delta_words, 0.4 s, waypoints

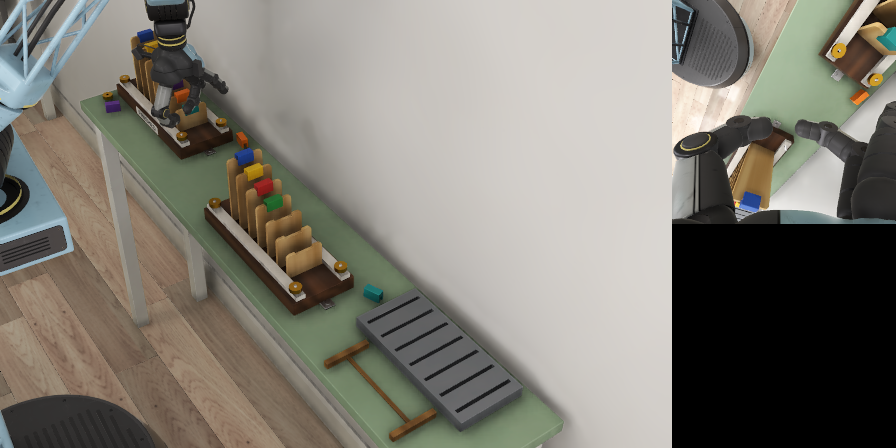R -338 1093 1701, 0 100 0, 45 0 89, 26, tips 0 -26 158, 30 122 159, 0 23 160, -30 124 157. Base. Camera 1284, 0 63 77, 100 0 0

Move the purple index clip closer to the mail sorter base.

R left 109 down 20 away 103 ccw 21 open 1t500500500i500503496m500500500r500500500 B500500500
